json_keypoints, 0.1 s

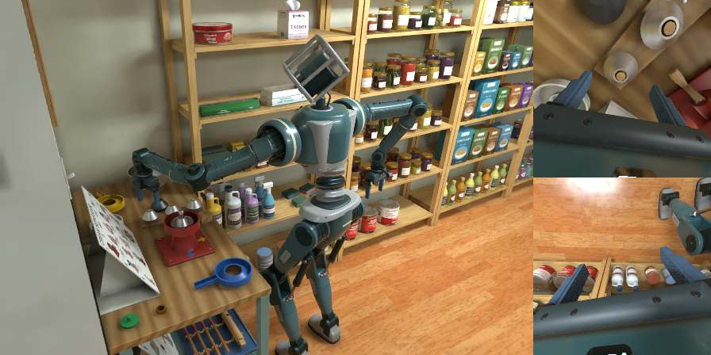R -4 -449 756, -1 0 -100, 0 100 0, 110. L 493 544 886, -2 0 -100, -96 -26 2, 88. Base. Camera -937 1218 1751, 65 -62 -45, -69 -72 0
{"right": {"points": [-3.1, -449.5, 875.9, -3.7, -514.1, 755.7, -3.8, -384.1, 756.1]}, "left": {"points": [495.5, 544.0, 1005.9, 441.1, 529.8, 886.8, 545.8, 558.3, 885.1]}, "base": [0.0, 0.0, 0.000]}

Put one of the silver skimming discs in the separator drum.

{"right": {"points": [-3.1, -449.3, 876.2, -3.6, -513.9, 756.0, -3.7, -383.9, 756.4]}, "left": {"points": [495.7, 544.2, 1003.1, 441.5, 530.1, 884.0, 546.2, 558.5, 882.4]}}
